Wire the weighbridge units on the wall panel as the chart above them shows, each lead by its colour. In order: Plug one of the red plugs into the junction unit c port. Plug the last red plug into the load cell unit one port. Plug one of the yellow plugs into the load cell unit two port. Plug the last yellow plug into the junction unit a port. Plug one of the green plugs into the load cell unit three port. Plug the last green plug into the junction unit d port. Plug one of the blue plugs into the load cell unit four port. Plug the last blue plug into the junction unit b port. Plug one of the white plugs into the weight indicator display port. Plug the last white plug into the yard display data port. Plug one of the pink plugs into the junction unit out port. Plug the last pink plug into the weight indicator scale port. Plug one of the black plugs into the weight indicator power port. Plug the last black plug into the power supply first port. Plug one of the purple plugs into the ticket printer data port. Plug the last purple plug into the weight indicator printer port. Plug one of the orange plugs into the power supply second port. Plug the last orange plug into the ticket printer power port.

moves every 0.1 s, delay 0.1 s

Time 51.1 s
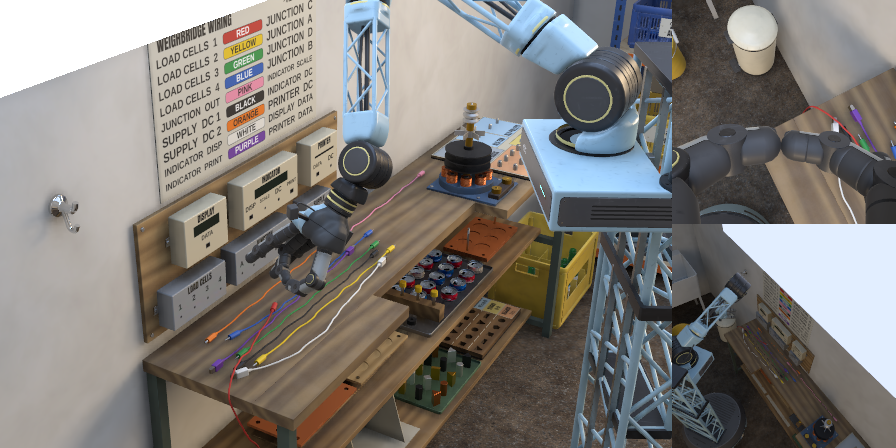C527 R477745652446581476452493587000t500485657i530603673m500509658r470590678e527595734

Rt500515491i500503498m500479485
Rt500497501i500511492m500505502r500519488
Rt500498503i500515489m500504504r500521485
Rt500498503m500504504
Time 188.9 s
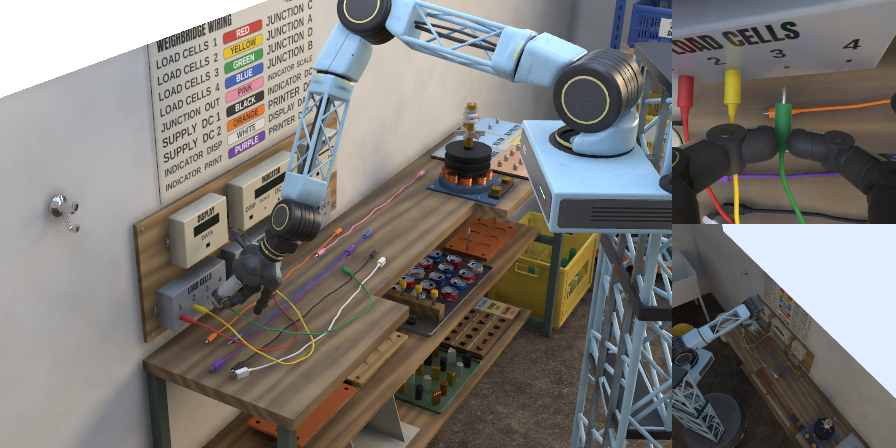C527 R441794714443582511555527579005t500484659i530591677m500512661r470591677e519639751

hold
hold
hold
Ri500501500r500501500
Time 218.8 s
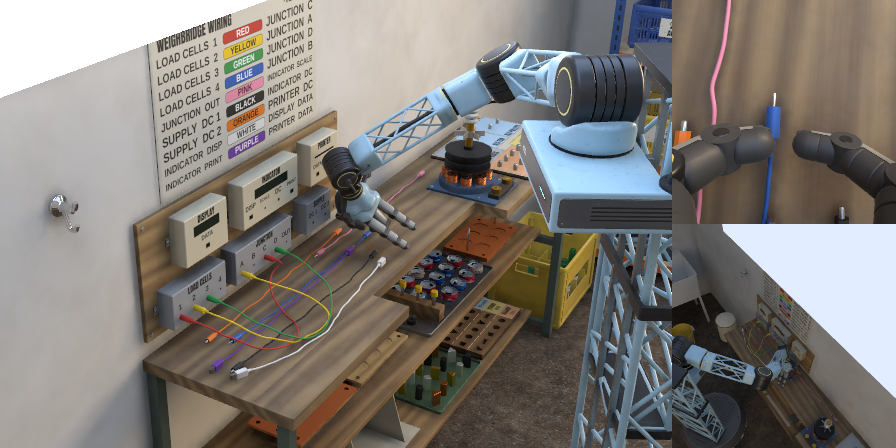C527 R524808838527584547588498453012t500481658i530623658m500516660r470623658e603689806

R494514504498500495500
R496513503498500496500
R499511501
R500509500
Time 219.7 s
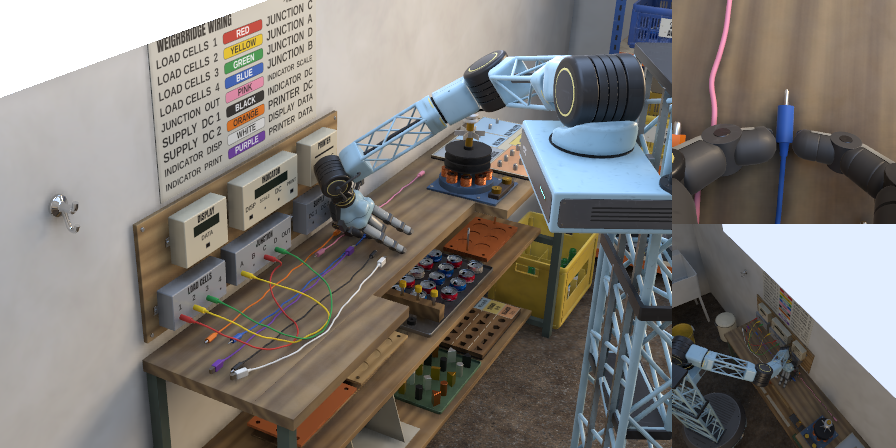C527 R522815840532584544588491453011t500482656i530623658m500516660r470624658e596693803

Rr500503497
R500502499
Rt500498503r500500499
Rr500499501
hold
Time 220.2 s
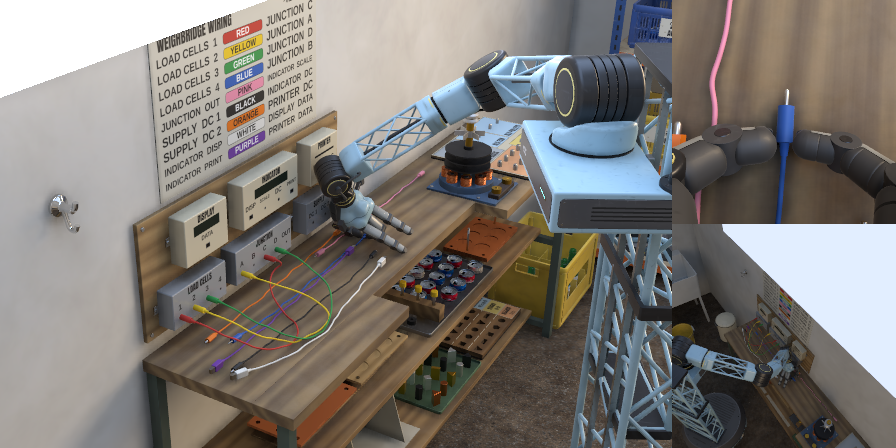C527 R522815840532584545588492453011t500482657i530623658m500516660r470625656e596693803

hold
Rt500502501m500497500r500499501
Rt500504501m500495500
R501502499
Rt500504500m500499500
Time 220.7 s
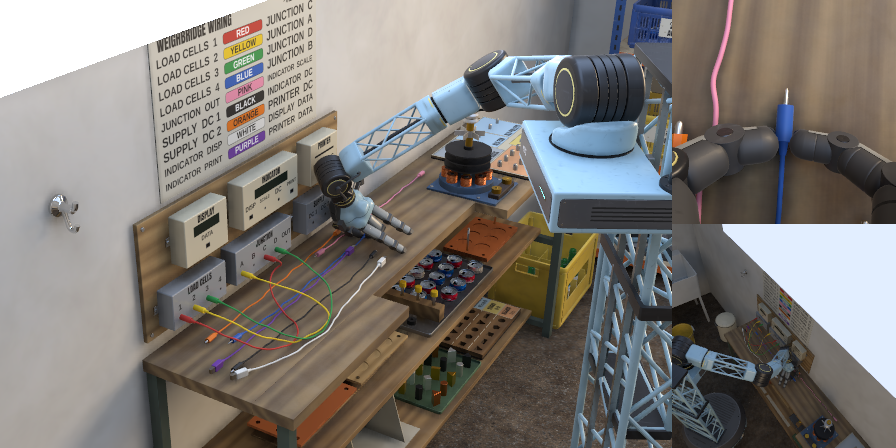C527 R522815840532584545588492453007t500484658i530623658m500514660r470625657e596693803

Rt500501499i500501499m500496498r500499501
Ri500499501m500495497r500496504
Rt500502499i500498502m500494497r500494505
Rt500502499i500498502r500495504
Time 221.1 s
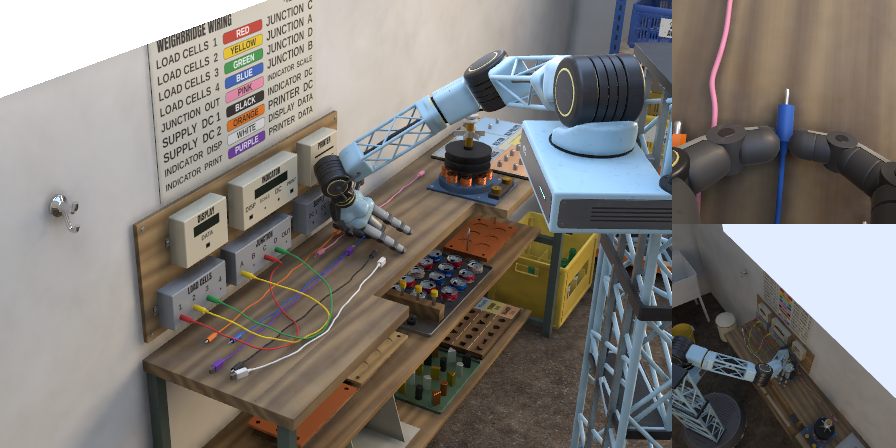C527 R522815840532584545588492453006t500484657i530622659m500514660r470624658e596693803

Rr500497503
Ri500498501r500495504
hold
hold
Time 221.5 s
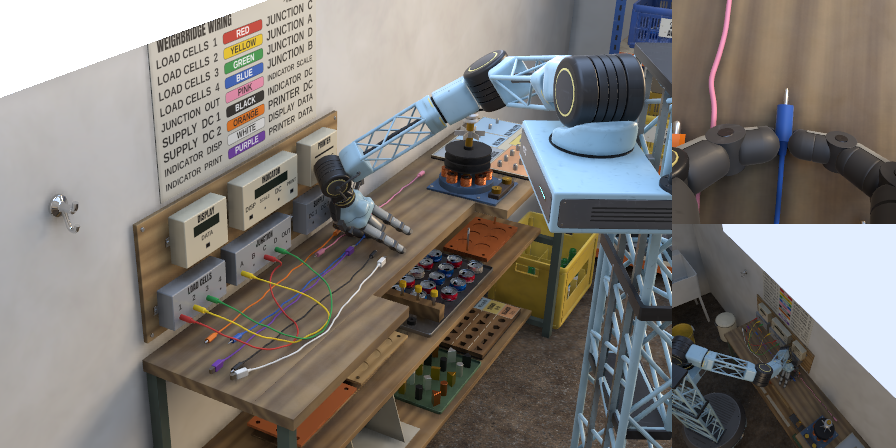C527 R522815839532584544588491453006t500484657i530618663m500513660r470621660e596693803

hold
Rr500495504
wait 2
R500500500500500500500
hold
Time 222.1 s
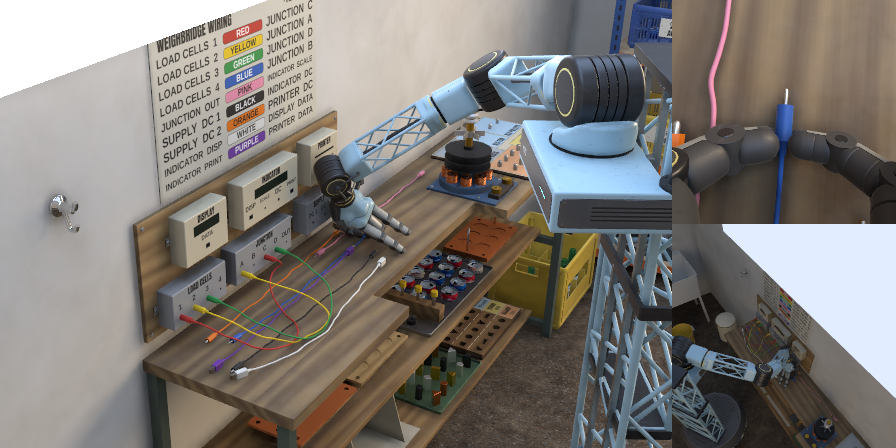C527 R523815839533584544588491453006t500484657i530614666m500513660r470620661e595693803

hold
hold
R500500500500500500500t500504498i500504497m500494497r500495503
hold
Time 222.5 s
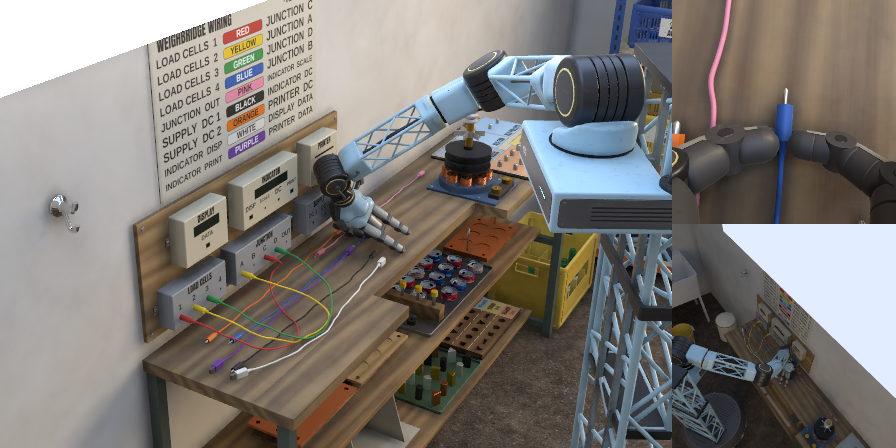C527 R523815839533584544588490453006t500484658i530614666m500513660r470619662e595693803

Rt500505497i500503497m500492496r500494505
hold
Rt500506497i500500499m500491496r500494505
Rt500503499i500502498m500495498r500497502
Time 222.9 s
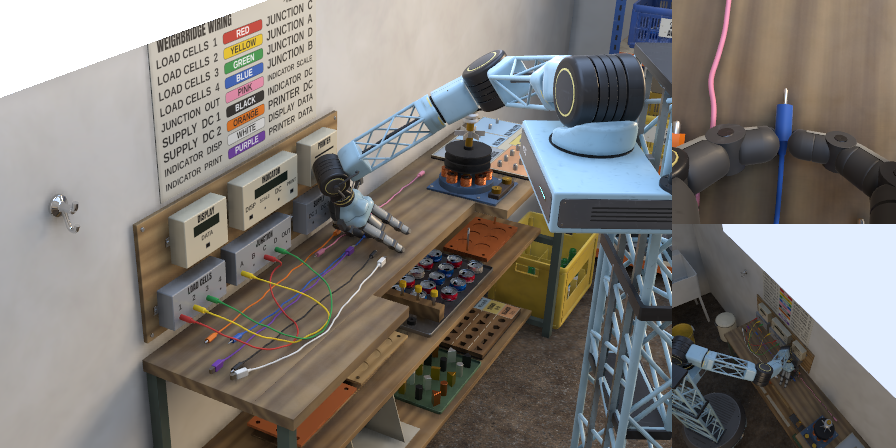C527 R522814839534584543587489453006t500484658i530613667m500513660r470617664e595693803

Rt500500499i500504497m500500499r500501499
Rt500499500m500501500r500499501
Rr500502498
Rt500498500m500502500
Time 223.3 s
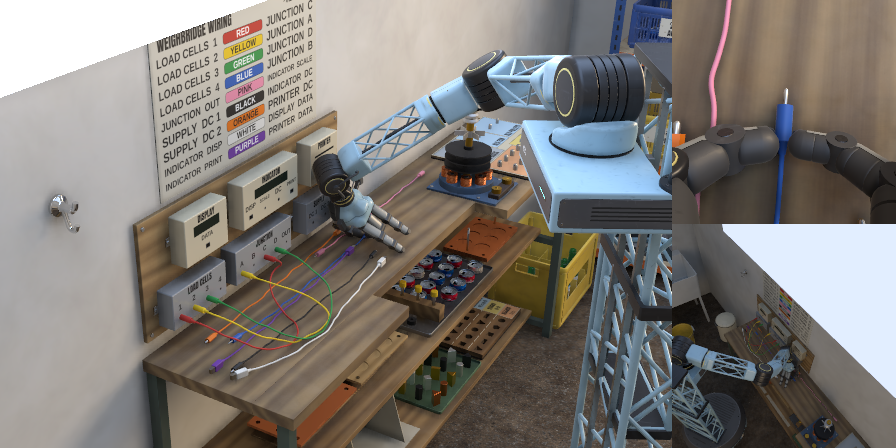C527 R522815839534584543587489453006t500484657i530613667m500513660r470618663e595693803

Rt500498500m500502500r500500499
Rt500498500m500502500r500499500
Rr500501499
Rr500502498
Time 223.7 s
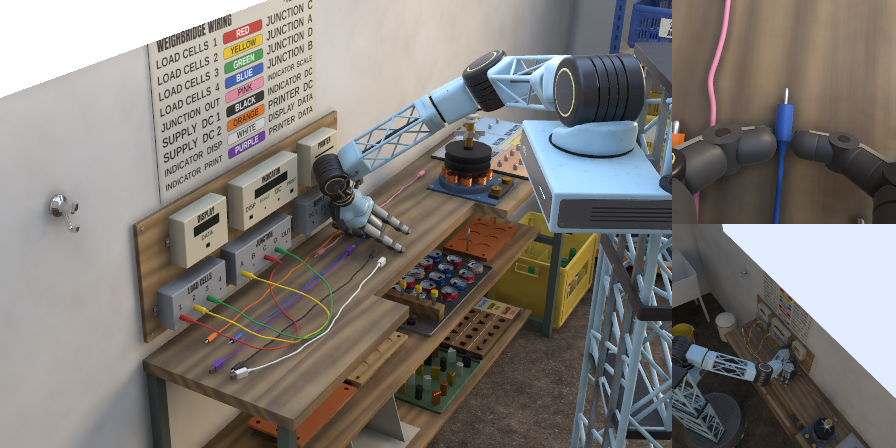C527 R523814839534584543587489453010t500482658i530614666m500515660r470616664e595693803

hold
Rr500502497
Rr500502497
Rr500502496
R500500500
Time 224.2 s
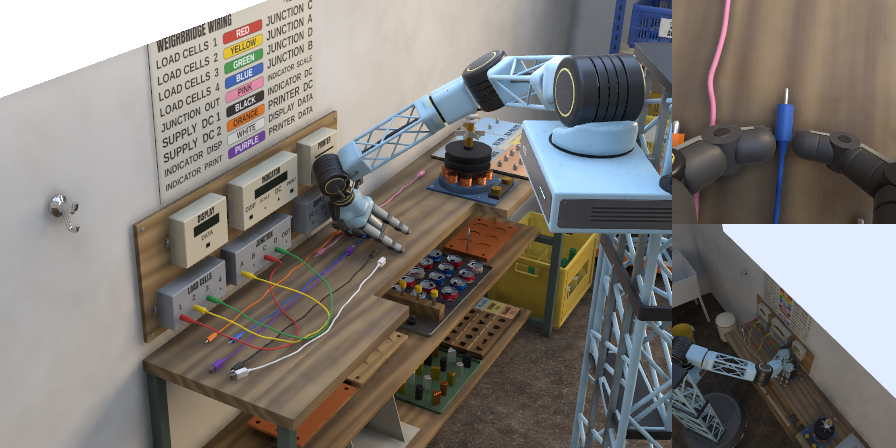C527 R523814839534584543587489453011t500482657i530614666m500516660r470616664e595693803

R502496498502500502500r500502496
R503490496r500500497
R504486495i500504497r500502499
R503486497i500507495m500501500r500503500
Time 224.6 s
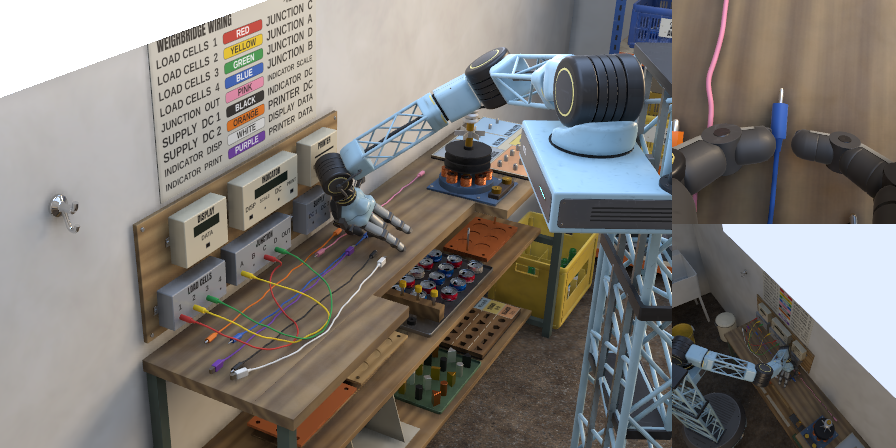C527 R523812838532584544588491453011t500482657i530614666m500516660r470616661e597692804

R502491498i500509493r500503500
R501497499500500500500i500506495r500501500
Ri500505495r500503498
Ri500503497r500504497
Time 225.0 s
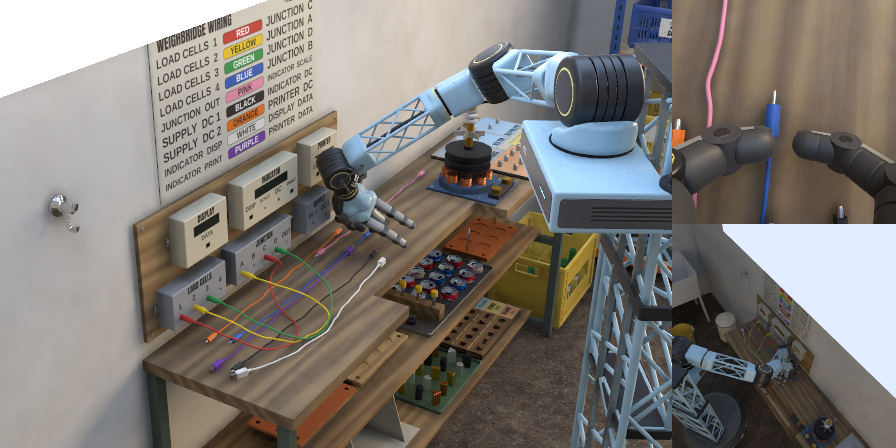C527 R524809838532584545588491453012t500482657i530622660m500516660r470620660e598689805

Ri500503497
R499502501501500501500i500503497r500501499
R497505504502501503500
R497508505503502505500i500503497
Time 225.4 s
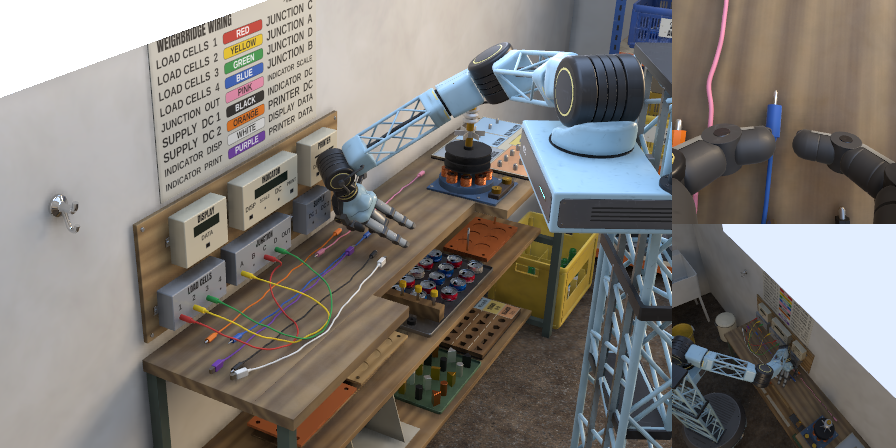C527 R524810838532583545588493453012t500482657i530620661m500516660r470624658e598689805

R497510505502502504500i500503497r500502498
R499511502501501503500i500503497
R499510501
R500507500i500503497
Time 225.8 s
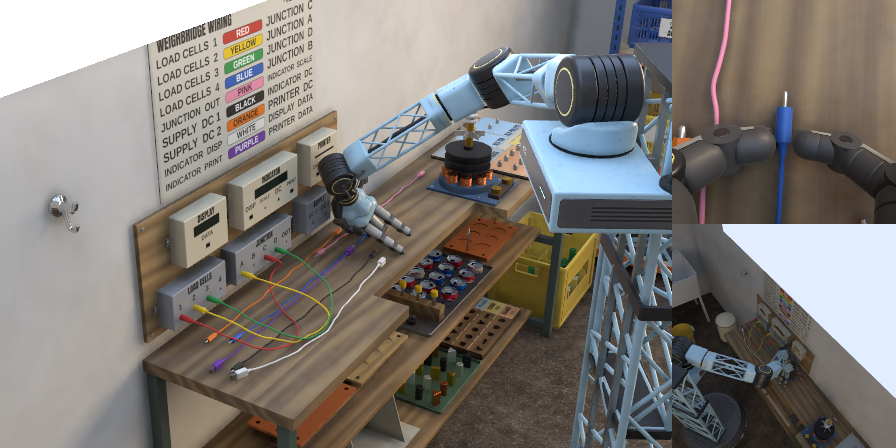C527 R523814840529584546587498451012t500482657i530618663m500516660r470624657e599692804

Ri500503497r500498501
Ri500503497
hold
Ri500505496r500497502
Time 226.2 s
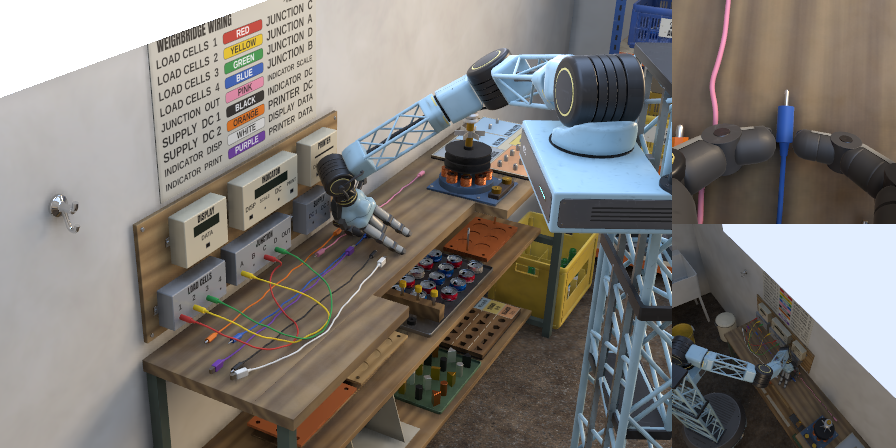C527 R523814840530584545587495451012t500482657i530616665m500516660r470624657e598692804

Ri500506495r500497502
hold
R500502500i500505496
Ri500505496
